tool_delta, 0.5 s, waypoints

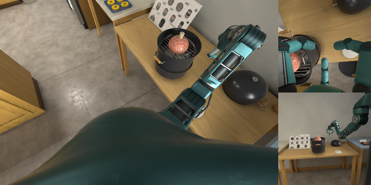R 400 472 452, 23 94 26, -16 30 -94, 47, tips 0 -32 136, 27 16 137, -27 16 136. Base. Camera 776, 0 89 45, 100 0 0

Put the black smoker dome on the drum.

R499497503500500500501t500500500i500501500m500501500 B608488366
